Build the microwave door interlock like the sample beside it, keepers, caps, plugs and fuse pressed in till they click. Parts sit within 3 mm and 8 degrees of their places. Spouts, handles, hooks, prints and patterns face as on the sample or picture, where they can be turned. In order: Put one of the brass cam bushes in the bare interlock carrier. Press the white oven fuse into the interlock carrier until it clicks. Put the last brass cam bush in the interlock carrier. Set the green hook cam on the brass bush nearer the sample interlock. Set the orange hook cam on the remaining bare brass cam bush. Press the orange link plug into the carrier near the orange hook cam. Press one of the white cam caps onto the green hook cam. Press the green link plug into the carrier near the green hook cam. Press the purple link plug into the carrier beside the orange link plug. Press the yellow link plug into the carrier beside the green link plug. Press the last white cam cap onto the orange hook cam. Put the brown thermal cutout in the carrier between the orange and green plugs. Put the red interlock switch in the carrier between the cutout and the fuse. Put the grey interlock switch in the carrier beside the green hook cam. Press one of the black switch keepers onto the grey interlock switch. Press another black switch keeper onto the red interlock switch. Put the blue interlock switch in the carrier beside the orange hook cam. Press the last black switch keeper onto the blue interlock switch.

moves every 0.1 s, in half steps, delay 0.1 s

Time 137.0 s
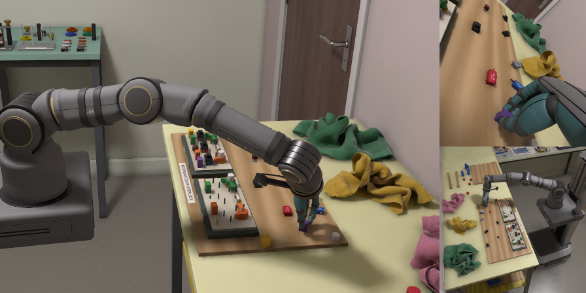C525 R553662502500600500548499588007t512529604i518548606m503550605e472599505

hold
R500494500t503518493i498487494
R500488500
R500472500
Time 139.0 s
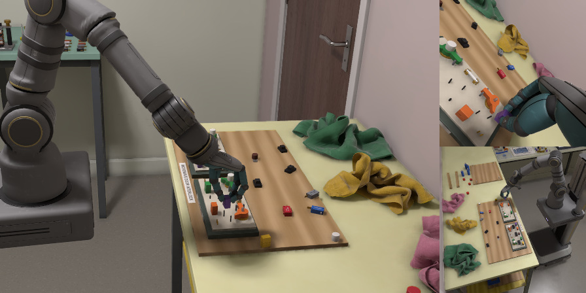C525 R510648499504600501598496520007t512529604i516548605m503549605e427554516

R484540498500520502500
R496530498
hold
hold
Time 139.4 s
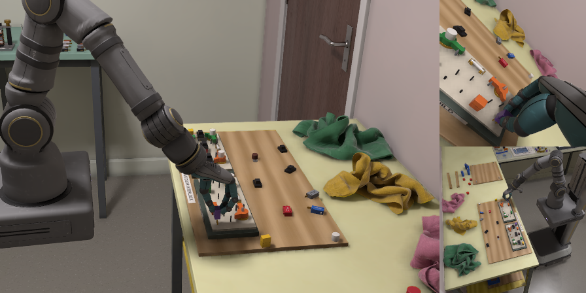C525 R508654499503600500599497511007t512529604i516548605m503550605e428555516

hold
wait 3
R502498502
hold
hold
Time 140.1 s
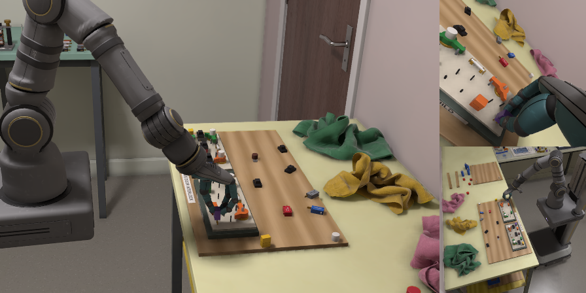C525 R508654499503600500599497511007t512529604i516548605m503550605e428555516

R502500500
hold
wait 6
R502504500500496500500
R502506500500494500500
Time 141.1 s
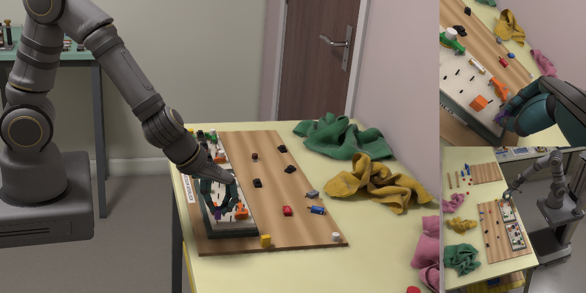C525 R508654499503600500599497512007t512529604i516548605m503550605e428555516

R502510500500494500500
R500510500
R500510500
R500508500
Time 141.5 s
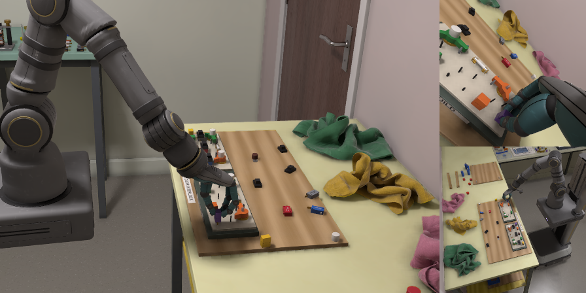C525 R508655499503600500599497514007t512529604i516548605m503550605e430555516

R500510500
R502510500
hold
R500508498
